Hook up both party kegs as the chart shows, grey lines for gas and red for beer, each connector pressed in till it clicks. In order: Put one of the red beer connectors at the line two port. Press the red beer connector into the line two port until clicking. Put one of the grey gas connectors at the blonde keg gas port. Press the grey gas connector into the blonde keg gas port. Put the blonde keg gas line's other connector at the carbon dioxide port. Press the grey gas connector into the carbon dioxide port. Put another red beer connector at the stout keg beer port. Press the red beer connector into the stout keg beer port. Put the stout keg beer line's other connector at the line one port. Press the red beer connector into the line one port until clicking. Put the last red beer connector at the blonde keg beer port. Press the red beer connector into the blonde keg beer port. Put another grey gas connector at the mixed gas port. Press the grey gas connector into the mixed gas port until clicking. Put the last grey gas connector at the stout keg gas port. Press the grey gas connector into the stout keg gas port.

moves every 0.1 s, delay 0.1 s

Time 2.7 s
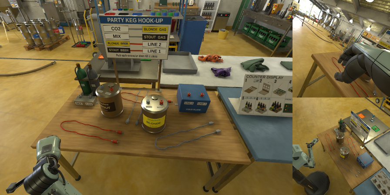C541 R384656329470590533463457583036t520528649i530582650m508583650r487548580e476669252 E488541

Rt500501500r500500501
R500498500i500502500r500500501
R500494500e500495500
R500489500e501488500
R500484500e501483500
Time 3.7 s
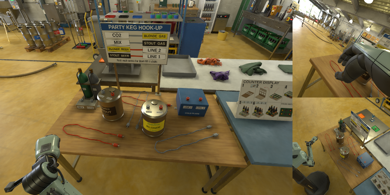C541 R384654329470590532463458583033t520530649i531583650m508582650r487548580e475670253 E488541

R500481500e501481500
R500481500e501480500
R500481500e501480500
R500481500e501480500
R500480500e500480500
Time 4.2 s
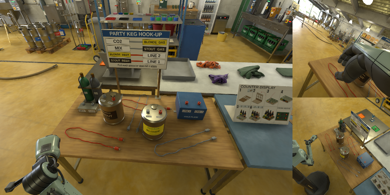C541 R384655329470590532463458583033t520530649i531583650m508582650r487548580e475670252 E488541

R500480500e500480500
R500479500e500480500
R500480500e501480500
R500480500e501480500
R501480500e501480500
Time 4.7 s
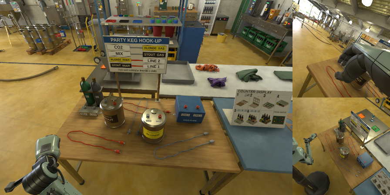C541 R384654329470590532463458583033t520530649i531583650m508582650r487548580e475669253 E488541

R501482500e502480499
R500487500e504482498
R500493500e503489499
R500498500
hold
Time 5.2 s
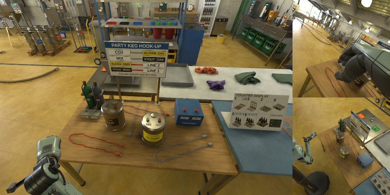C541 R384656329470590532463458583033t520530649i531583650m508582650r487548580e476669252 E488541

hold
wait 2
B500500498
B500500491
B500500481
B500500471
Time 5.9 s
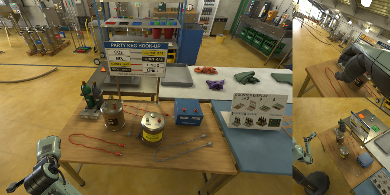C541 R384656329470590532463458583033t520530649i531583650m508582650r487548580e476669252 E488541

R501500501 B500500463
B500500455
R501500501 B500500448
B500500443
B500500440
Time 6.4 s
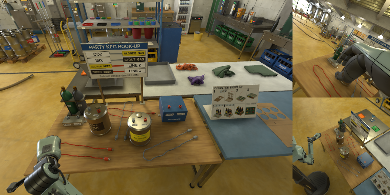C541 R384656329470590532463458583033t520530649i531583650m508582650r487548580e477669253 E488541

R501499500 B500500438
B500500436
B500500437
R500500500 B500500440
B500500444
